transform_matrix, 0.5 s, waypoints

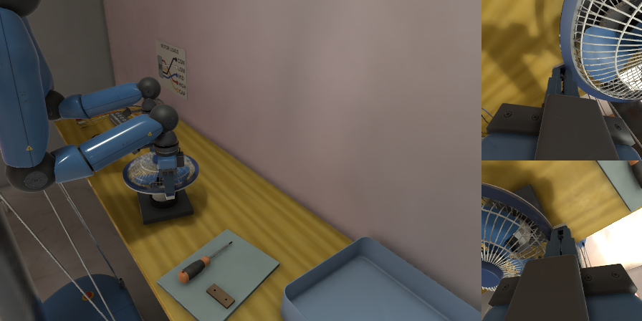R 352 -214 168, 0 0 -100, -40 -92 0, 7. L 417 48 167, 0 0 -100, -77 -63 0, 8. Base. Camera 43 -947 718, 53 68 -50, 80 -59 5
right matrix: 0.915 -0.403 0.000 0.352 -0.403 -0.915 -0.004 -0.214 0.001 0.003 -1.000 0.168; gripper: 0.007
left matrix: 0.633 -0.774 -0.004 0.417 -0.774 -0.633 -0.002 0.048 -0.002 0.004 -1.000 0.167; gripper: 0.008
base: 0.000 0.000 0.000

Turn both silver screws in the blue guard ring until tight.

right matrix: 0.510 -0.860 -0.002 0.351 -0.860 -0.510 -0.003 -0.214 0.002 0.003 -1.000 0.167; gripper: 0.000
left matrix: 0.069 -0.998 0.004 0.417 -0.998 -0.069 -0.003 0.050 0.003 -0.003 -1.000 0.166; gripper: 0.000
